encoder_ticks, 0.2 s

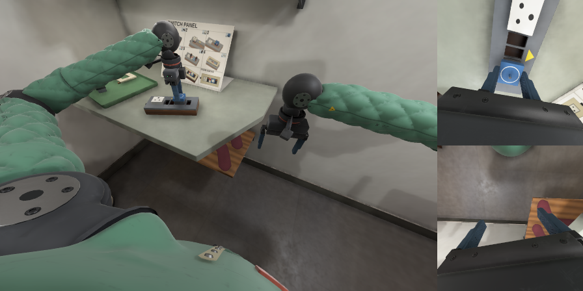R joints 85 34 -82 130 -89 97 -96, 531 -12 806, -2 -1 -100, -21 98 0, 110. L joints 63 74 -48 123 92 -107 -22, 599 440 870, 0 0 -100, 93 38 0, 44. Torso joints 442. Base. Camera 132 36 1199, 61 28 -74, 41 -91 0
3020,2430,1118,3523,1038,3151,953,110,2761,2892,1507,3445,3098,827,1803,44,442,0,0,2048

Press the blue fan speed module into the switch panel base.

3020,2430,1118,3523,1038,3151,953,110,2753,2895,1504,3447,3091,837,1800,34,442,0,0,2048
